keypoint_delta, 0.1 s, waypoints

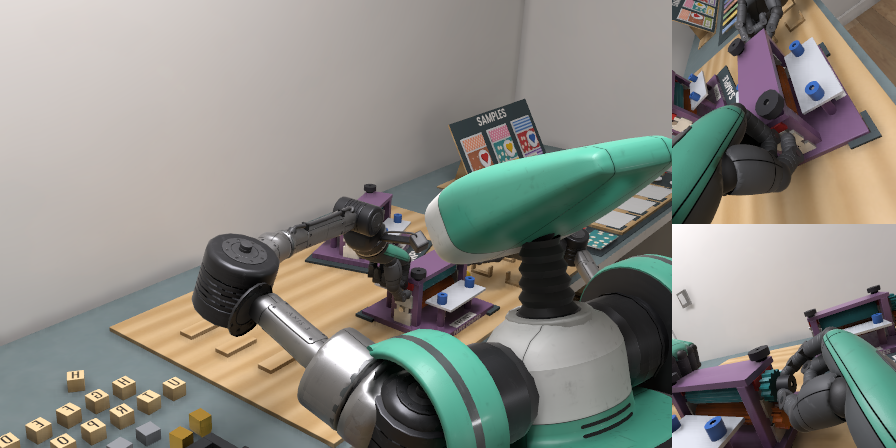R 272 660 1508, -75 34 -56, -66 -42 63, 0, tips 10 46 120, 14 72 123, 7 45 63, -10 43 56, -22 42 50. L 113 675 1343, 0 100 1, -52 1 -85, 0, tips 35 -65 103, 20 -41 62, 5 -40 63, -10 -37 58, -22 -37 54. Base. Camera 1566, 1 37 93, 100 -2 0

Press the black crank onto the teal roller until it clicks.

R490499493504502494504502494t512536474i511445470m500500500r501499500l500500500 L502498502499499497499500497t500500500i500499502m500499503r500500500l500500500 B500501501
